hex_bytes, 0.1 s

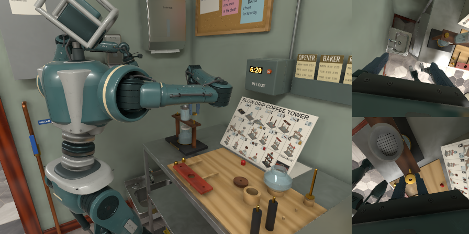R 87 341 1034, 0 100 0, 97 0 24, 26. L -237 219 1283, 29 95 8, 50 -8 -86, 110. Base. Camera 566, -1 33 94, 100 2 0

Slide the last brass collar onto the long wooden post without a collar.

809804834800800800DB7800800800800800800000800800800
